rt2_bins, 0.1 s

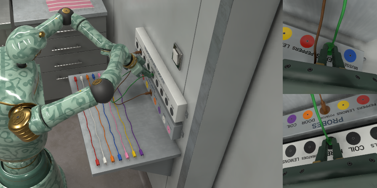R 669 15 217, 71 1 -70, -1 100 0, 13. L 669 208 97, 72 -8 -69, -1 99 -13, 13. Base. Camera 220 -1159 1269, 24 68 -69, 96 -29 5

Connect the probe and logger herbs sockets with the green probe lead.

0 127 128 128 129 129 128 189 127 128 128 129 129 128 189 128 128 128
